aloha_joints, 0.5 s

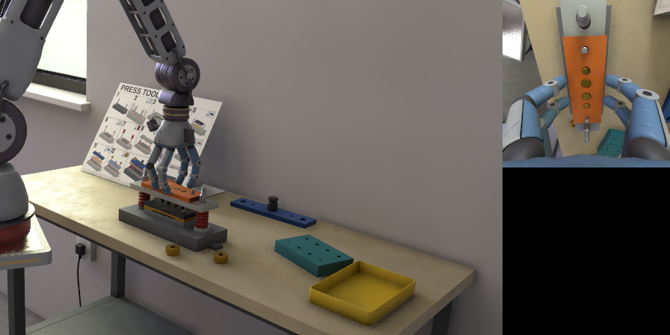R joints -12 19 128 -1 32 -11, 692 88 916, 1 0 -100, 92 40 0, 56, tips 19 -36 146, 18 36 146, -18 36 146, -18 -36 146. Torso joints 395. Camera 214 -1160 1308, 46 85 -25, 89 -46 8
[-0.217, 0.332, 2.241, -0.010, 0.563, -0.190, 0.44, 0.019, -0.036, 0.146, 0.018, 0.036, 0.146, -0.018, 0.036, 0.146, -0.018, -0.036, 0.146, 0.395]

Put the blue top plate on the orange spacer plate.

[-0.215, 0.320, 2.233, -0.009, 0.584, -0.201, 0.47, 0.019, -0.038, 0.146, 0.018, 0.036, 0.146, -0.018, 0.036, 0.146, -0.018, -0.036, 0.146, 0.395]
